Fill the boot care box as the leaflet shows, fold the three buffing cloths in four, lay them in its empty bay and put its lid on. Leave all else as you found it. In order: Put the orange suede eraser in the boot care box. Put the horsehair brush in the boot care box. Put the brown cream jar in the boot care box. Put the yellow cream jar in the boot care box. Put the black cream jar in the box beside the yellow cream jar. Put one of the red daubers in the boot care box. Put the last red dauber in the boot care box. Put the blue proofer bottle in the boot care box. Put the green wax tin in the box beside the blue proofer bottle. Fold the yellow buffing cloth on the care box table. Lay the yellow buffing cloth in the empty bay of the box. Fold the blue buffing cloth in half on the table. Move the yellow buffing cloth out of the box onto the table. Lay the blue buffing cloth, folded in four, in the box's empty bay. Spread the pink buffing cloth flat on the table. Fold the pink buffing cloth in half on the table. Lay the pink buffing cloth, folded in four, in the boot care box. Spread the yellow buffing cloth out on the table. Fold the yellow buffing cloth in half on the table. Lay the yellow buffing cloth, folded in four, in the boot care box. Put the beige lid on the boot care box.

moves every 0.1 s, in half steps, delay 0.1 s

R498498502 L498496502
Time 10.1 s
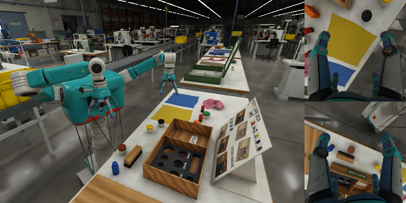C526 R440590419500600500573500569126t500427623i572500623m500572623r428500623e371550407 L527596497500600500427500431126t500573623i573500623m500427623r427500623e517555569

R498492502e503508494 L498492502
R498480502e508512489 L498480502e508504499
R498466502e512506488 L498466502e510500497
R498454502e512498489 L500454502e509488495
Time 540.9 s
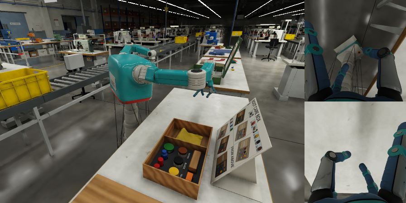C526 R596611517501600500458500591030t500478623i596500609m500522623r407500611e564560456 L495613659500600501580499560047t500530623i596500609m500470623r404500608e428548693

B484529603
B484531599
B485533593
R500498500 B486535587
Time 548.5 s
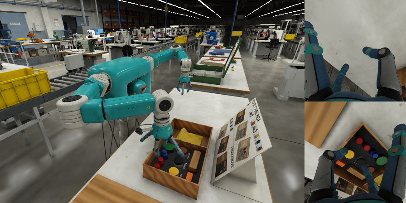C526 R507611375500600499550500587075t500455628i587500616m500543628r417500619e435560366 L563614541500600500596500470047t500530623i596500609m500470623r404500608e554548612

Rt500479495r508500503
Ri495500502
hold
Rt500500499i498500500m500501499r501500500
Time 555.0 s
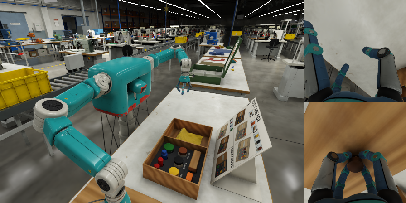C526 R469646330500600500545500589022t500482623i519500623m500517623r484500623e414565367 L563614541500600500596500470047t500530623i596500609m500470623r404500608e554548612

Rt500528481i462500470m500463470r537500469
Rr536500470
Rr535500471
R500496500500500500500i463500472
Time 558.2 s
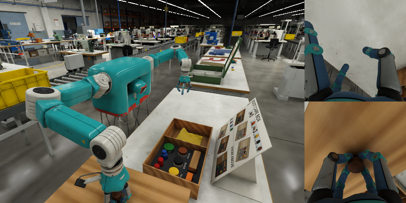C526 R470618331500600500542500591020t500484622i518500622m500517622r485500622e410554369 L563614541500600500596500470047t500530623i596500609m500470623r404500608e554548612

R515494524500484500500i463502471m501464471r534502473
R518494529500482500500i463502471m501464471r534502473
R524492534500478500500i463502471m501464471r534502473
R527492536500476500500i463502471m501464471r534502473
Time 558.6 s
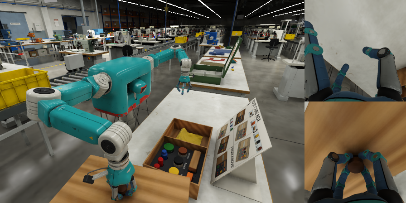C526 R475618338499600500528500596020t500484622i518500622m500517622r485500622e411554369 L563614541500600500596500470047t500530623i596500609m500470623r404500608e554548612

R529492538500474498500i463502471m501464471r534502473
R527494540500472498500i463502471m501464471r534502473
R526494542500472500500i463502471m501464471r534502473
R528494542500472500500i463502471m501464471r534502473
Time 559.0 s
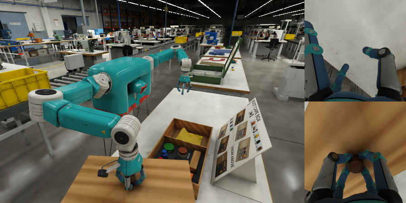C526 R481618345500600500510500599020t500484622i518500622m500517622r485500622e412555368 L563614541500600500596500470047t500530623i596500609m500470623r404500608e554548612

R530492543500472500500i463502471m501464471r534502473e519502497
R529492540500472500500i463502471m501464471r534502473
R528492542500472500500i463502470m502464470r534502473
R528494542500472500500i463502471m502464471r534502474
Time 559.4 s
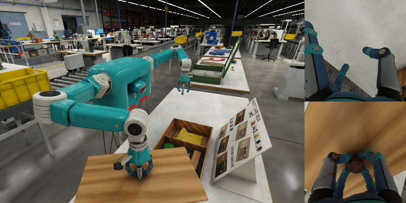C526 R488617355500600500486500599020t500484622i518500622m500517622r485500622e417557367 L563614541500600500596500470047t500530623i596500609m500470623r404500608e554548612

R528494542500472500500i463502471m502464471r534502474
R528494542500472498500i463502471m502464471r534503474
R528492542500472498500i463502470m502464470r534503473
R528492542500472500500i463502470m502463470r534503473
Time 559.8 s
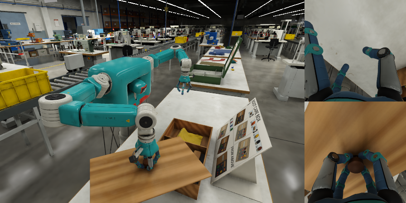C526 R495617364500600500466500594020t500484622i518500622m500517622r485500622e422559366 L563614541500600500596500470047t500530623i596500609m500470623r404500608e554548612

R530492543500472500500i463502471m502463470r534503474
R531494541500472500500i463502470m502463470r534503474
R529494540500472500500i463503471m502464471r534503474
R534496545500474500500i463503470m502464470r534503474
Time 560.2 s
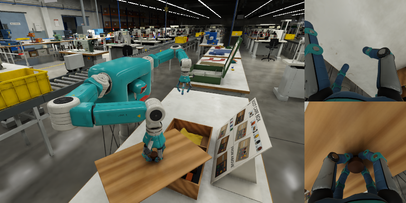C526 R501617371500600500449500586020t500484622i518500622m500517622r485500622e428561366 L563614541500600500596500470047t500530623i596500609m500470623r404500608e554548612

R545496553500476500500i463503470m502463470r533503474
R553496558500476500500i463503470m502463470r533503474
R555496558500478498500i463503470m502464470r533503474e567512509
R555498558500478500500i463503470m502464471r533503474e565510511
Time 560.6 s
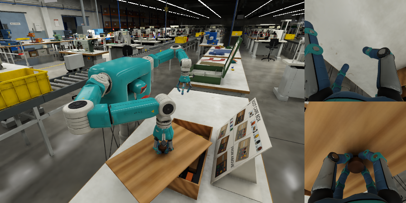C526 R511617383500600500434500575020t500484622i518500622m500517622r485500622e439565366 L563614541500600500596500470047t500530623i596500609m500470623r404500608e554548612

R557498558500478500500i463503470m502464470r533503474
R557498558500478500500i463503470m502464470r533503474
R555494554500480498500i463503470m502463470r533503474
R549498553500480498500i463503470m502463470r533503474
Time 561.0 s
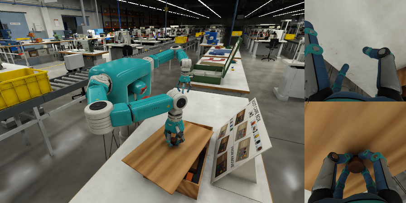C526 R525618396500600500421500562020t500484622i518500622m500517622r485500622e458569371 L563613541500600500596500470047t500530623i596500609m500470623r404500608e554549613

R547498551500480500500i463503470m502464470r533503474
R540498544500482500500i463503470m502464471r533503475
R535498539500484498500i463503470m502464470r533503475
R524504528500490500500i463503470m502463470r533503475
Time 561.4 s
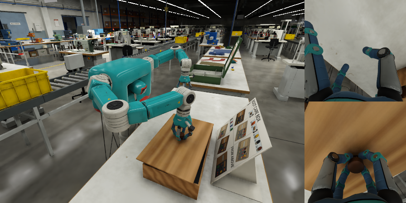C526 R534619405500600500414500551020t500484622i518500622m500517622r485500622e467570375 L563614541500600500596500470047t500530623i596500609m500470623r404500608e554549613

R516512518500494500500i463503470m502463470r533503475
R507514509i463503470m502464470r533503475
R500510502i463503470m502464471r533503475
R498504502i463503470m502464470r533503475
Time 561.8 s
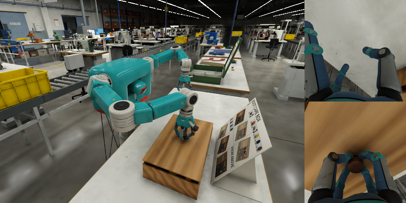C526 R537622408500600500412500548020t500484622i518500622m500517622r485500622e471572378 L563614541500600500596500470047t500530623i596500609m500470623r404500608e554549613

Ri463503470m502463470r533503475
Ri463503470m502463470r533503475
Ri463503470m502464470r533503475
Ri463503470m502464471r533503475
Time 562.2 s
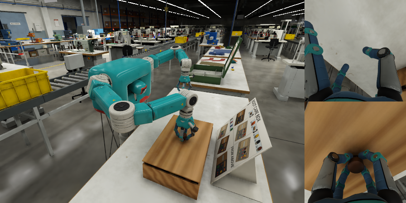C526 R537623408500600500412500548020t500484622i518500622m500517622r485500622e471573378 L563614541500600500596500470047t500530623i596500609m500470623r404500608e554549613

R498496502i463503470m502464470r533503475
R500498502498500500500i463503470m502463470r533504475
R502502502i463503470m502463470r533504476
R500502502i463503470m502464470r532504476
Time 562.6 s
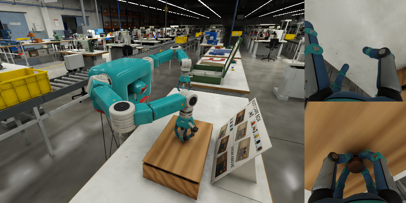C526 R537624408500600500412500548020t500484622i518500622m500517622r485500622e472573378 L563614541500600500596500470047t500530623i596500609m500470623r404500608e554549613

R498502502i463503470m502464471r532504476
R498502502i463503470m502464470r532504476
R498502502i463503470m502463470r532504476
R498502500i463503470m502463470r532504476
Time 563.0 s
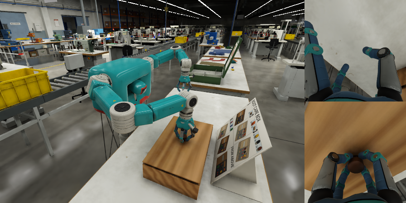C526 R538625408500600500412500548020t500484622i518500622m500517622r485500622e472574379 L563614541500600500596500470047t500530623i596500609m500470623r404500608e554549613

R498500500i463503470m502464470r532504476
R498500502i463503470m502464471r532504476
R498500502i463503470m502464470r532504476
Ri463503470m502463470r532504476
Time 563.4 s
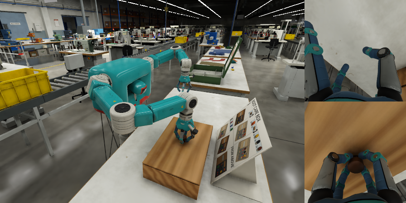C526 R537627408500600500412500548020t500484622i518500622m500517622r485500622e472575379 L563614541500600500596500470047t500530623i596500609m500470623r404500608e554549613

R500496500t501526481i463503470m502463470r532504476
Rt501526481i463503470m502464470r532504476
R498496502i463504470m502464471r532504477
Ri463504470m502464471r532504477
Ri463504470m502463470r532504477
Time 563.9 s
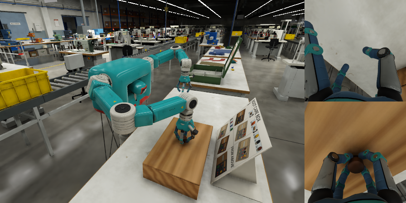C526 R538627408500600500412500548020t500484622i518500622m500517622r485500622e472575379 L563614541500600500596500470047t500530623i596500609m500470623r404500608e554549613

Ri463504470m502464471r532504477
R498496502498500498500i463504470m502464471r532504477
R498500502t501526482i463504470m502464471r532504477
R498502502i463504470m503464471r532504477
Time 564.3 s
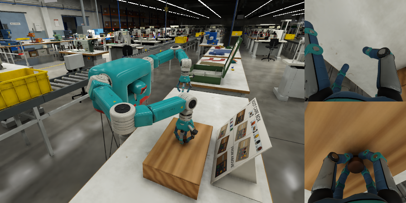C526 R537627408501600499412501548020t500484622i518500622m500517622r485500622e472575378 L563614541500600500596500470047t500530623i596500609m500470623r404500608e554549613

R498502502t501526481i463504470m503464471r532504477
R498504500t501526481i463504470m503464471r532504477
R498506500t501526481i463504470m503464471r532504477
R498508500i463504470m503464471r532504477
Ri463504470m503464471r532504477
Ri463504470m503464471r531504477
Ri463504470m503464471r531504477
Ri463504470m503464471r531504477
Ri463504470m503464471r531505478
R498510500t501526481i463504470m503464471r531505478
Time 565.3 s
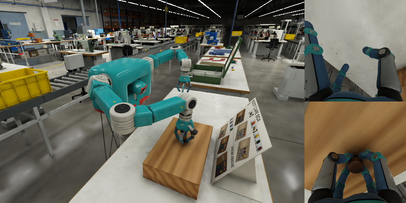C526 R538627409501600499412501548020t500484622i518500622m500517622r485500622e472575379 L562614541500600500596500470047t500530623i596500609m500470623r404500608e554549613

R498512500t501526481i463504470m503464471r531505478
R496516499t501526481i463504470m503464471r531505478
R496518499t501526481i463504470m503464471r531505478
R496520499t501526481i463504470m503464471r531505478
R496522499t501526482i463504471m503464472r531505479
Rt500527482i463500472r535500471
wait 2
R496518497
R496514497
R496508499
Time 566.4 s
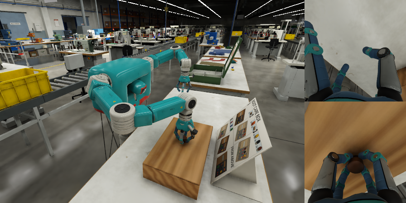C526 R538628409501600499412502548019t500484622i518500622m500517622r485500622e472575379 L562614541500600500596500470047t500530623i596500609m500470623r404500608e554549613

R496504499
R496500499
R496498499t500521487i470500481m500471481r528500480
Rt500508496i488500495m500489495r511500495
Rt500499500i501500500m500501500r499500500
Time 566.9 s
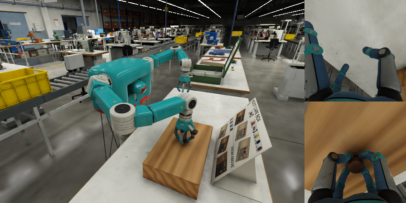C526 R537627408501600499412501548021t500483622i519500622m500517622r484500622e472575379 L563614541500600500596500470047t500530623i596500609m500470623r404500608e554549613

Rt500498500i502500500m500502500r498500500
Rt500497500i503500500m500503500r497500500
Rt500497500i503500500m500503500r497500500
Rt500487500i513500500m500513500r485500500
Rt500477500i523500500m500524500r474500500
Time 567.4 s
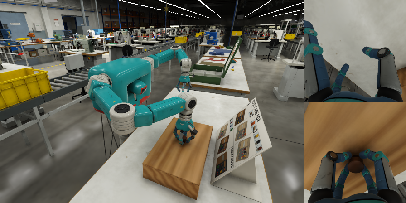C526 R537627408501600499412501548026t500480622i522500622m500520622r482500622e472575379 L563614541500600500596500470047t500530623i596500609m500470623r404500608e554549613

Rt500475499i525500500m500526500r472500499
Rt500489500i522500499m500523500r476500499
Rt500499500i515500499m500516499
Rt500504501i503500500m500511500r501500501
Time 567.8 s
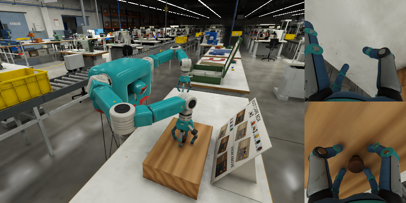C526 R537627408501600499412501548074t500456622i547500622m500544622r453500622e472575379 L563614541500600500596500470047t500530623i596500609m500470623r404500608e554549613

Ri493500501m500506500r508500501
Ri490500501m500502501r509500501
Ri491500501m500498501r508500501
Ri492500501m500491502r507500501
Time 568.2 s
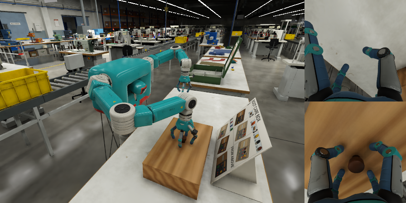C526 R537627408501600499412501548078t500460623i545500623m500551622r457500623e472575379 L563614541500600500596500470047t500530623i596500609m500470623r404500608e554549613

Rm500489501
R498500500i495500500m500489501r505500500
Rm500489500r503500500
Rm500490500
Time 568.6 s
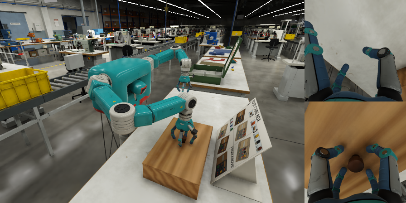C526 R537627409501600499412501548072t500460623i539500623m500545623r462500623e472575379 L562614541500600500596500470047t500530623i596500609m500470623r404500608e554549613

Ri501500500m500490500r498500500
Ri502500500
hold
hold
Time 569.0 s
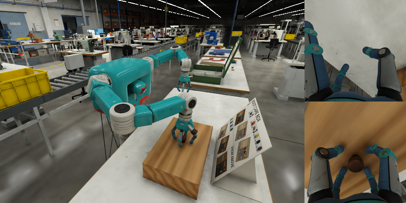C526 R537627409500600499412501548065t500460623i538500623m500538623r462500623e472575378 L562614541500600500596500470047t500530623i596500609m500470623r404500608e554549613

R500492500r499500500
R500484500m500497500
R500468500m500501500
R498456500t500497500i504500500m500508500r496500500 Lt500504500m500496500
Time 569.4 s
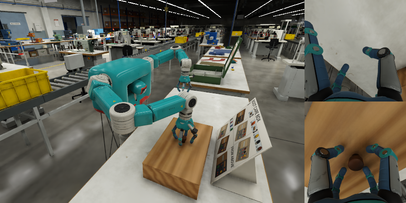C526 R537624408501600499412501548062t500460623i539500623m500535623r461500623e472574378 L563614541500600500596500470047t500530623i596500609m500470623r404500608e554549613

R498444502t500489500i512500500m500516500r488500500 Lt500512500m500487500
R496436499t500481500i520500500m500523500r480500500 Lt500520500m500480500
R478438487500506500500t500475500i526500500m500527500r475500500 Lt500525500m500474500
R455448472500512500500t500479500i524500499m500525499r476500499 Lt500527500m500472500
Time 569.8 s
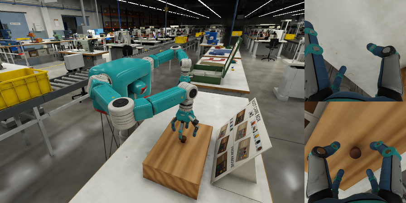C526 R537613408501600499412501548093t500446624i553500624m500552624r447500624e472569378 L563614541500600500596500470076t500545624i596500609m500456624r404500608e554549613

R437466459502516500500t500488500i516500499m500516499r484500499 Lt500521500m500475499
R430480454502518500500t500493499
R428488454500518500500i502500500 Lt500507499
R428488454500518500500e421480473
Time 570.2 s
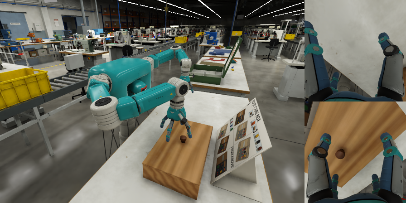C526 R521607398501600499420501560126t500428623i573500623m500573623r427500623e455565370 L563614541500600500596500470126t500571623i596500609m500427623r404500608e554549613

R426488453500520500500
R428488454500520500500 Lt500501500
R428490454500518502500
R428488452500518502500
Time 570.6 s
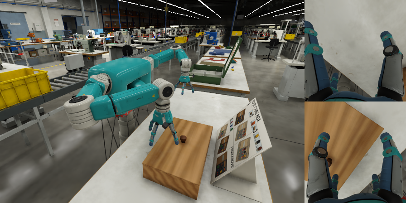C526 R508605389501600499428501570126t500427623i573500623m500573623r427500623e441561367 L563614541500600500596500470126t500573623i596500609m500427623r404500608e554549612

R428488454500518500500
R428488454500518500500
R430488454502518500500
R432488454502518500500
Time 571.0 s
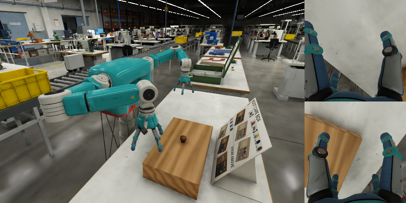C526 R490603378501600500440501580126t500427623i573500623m500573623r427500623e418553368 L563614541500600500596500470126t500573623i596500609m500427623r404500608e554549612

R437488459500516500500
R442490464500516502500
R454492469500512502500
R463494475500510500500
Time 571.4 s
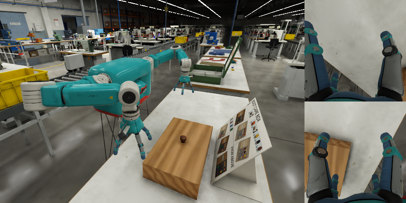C526 R478601370500600500450500586126t500427623i573500623m500573623r427500623e406547372 L562614541500600500596500470126t500573623i596500609m500427623r404500608e554549612

R474494484
R483494490500504500500
R491496495
hold
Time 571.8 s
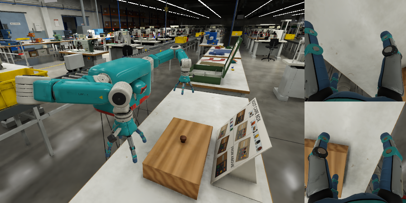C526 R474600367501600500453500588126t500427623i573500623m500573623r427500623e402544375 L563614541500600500596500470126t500573623i596500609m500427623r404500608e554549612

hold
hold
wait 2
R502498500
hold
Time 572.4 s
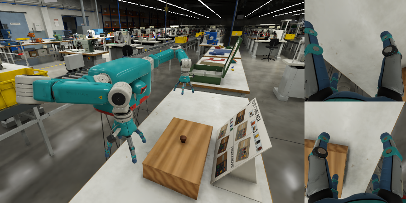C526 R474600367500600500453500588126t500427623i573500623m500573623r427500623e402544374 L562614541500600500596500470126t500573623i596500609m500427623r404500608e554549612

hold
R498498502
hold
hold
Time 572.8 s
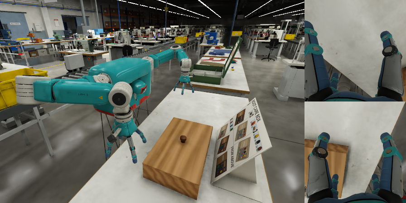C526 R474600367501600500453500588126t500427623i573500623m500573623r427500623e402544374 L563614541500600500596500470126t500573623i596500609m500427623r404500608e554549612

hold
hold
hold
hold
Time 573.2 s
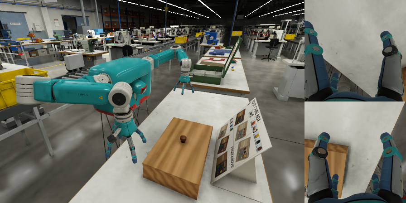C526 R474601367501600500453500588126t500427623i573500623m500573623r427500623e402544374 L563614541500600500596500470126t500573623i596500609m500427623r404500608e554549612

hold
hold
hold
hold
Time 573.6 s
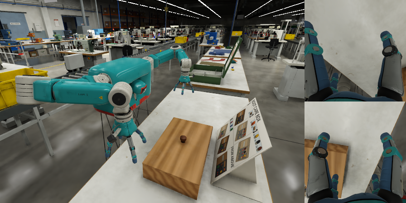C526 R474601367500600500453500588126t500427623i573500623m500573623r427500623e402544374 L563614541500600500596500470126t500573623i596500609m500427623r404500608e554549612

done
